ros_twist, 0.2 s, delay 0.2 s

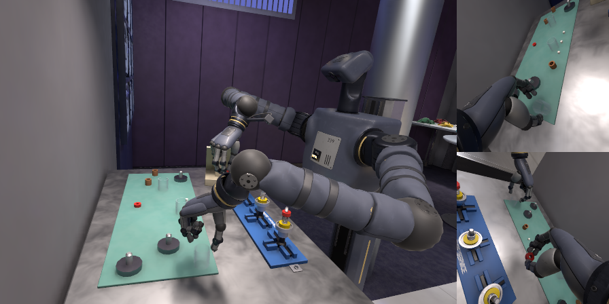R 493 -2 996, 1 0 -100, 85 53 0, 15, tips 16 32 124, 24 61 125, 6 62 124, -10 42 56, -22 42 51. L 630 256 930, 0 0 -100, -61 79 0, 43, tips 15 -17 124, 24 -76 125, 7 -76 125, -10 -40 66, -22 -40 59. Base. Camera 777 749 1281, -35 -90 -27, -94 34 8

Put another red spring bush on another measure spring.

right_twist: {linear: {x: -0.132, y: 0.174, z: 0.021}, angular: {x: -0.02, y: -0.01, z: 0.56}}
right_gripper: {position: 0.000}
right_thumb: {thumb_x: 0.000, thumb_y: 0.000, thumb_z: 0.000}
right_index: {index_x: 0.000, index_y: 0.000, index_z: 0.000}
right_middle: {middle_x: 0.000, middle_y: 0.000, middle_z: 0.000}
right_ring: {ring_x: 0.000, ring_y: 0.000, ring_z: 0.000}
right_little: {little_x: 0.000, little_y: 0.000, little_z: 0.000}
left_twist: {linear: {x: 0.000, y: 0.000, z: 0.000}, angular: {x: 0.00, y: 0.00, z: 0.00}}
left_gripper: {position: 0.043}
left_thumb: {thumb_x: 0.000, thumb_y: 0.000, thumb_z: 0.000}
left_index: {index_x: 0.000, index_y: 0.000, index_z: 0.000}
left_middle: {middle_x: 0.000, middle_y: 0.000, middle_z: 0.000}
left_ring: {ring_x: 0.000, ring_y: 0.000, ring_z: 0.000}
left_little: {little_x: 0.000, little_y: 0.000, little_z: 0.000}
cmd_vel: {linear: {x: 0.000, y: 0.000}, angular: {z: 0.00}}
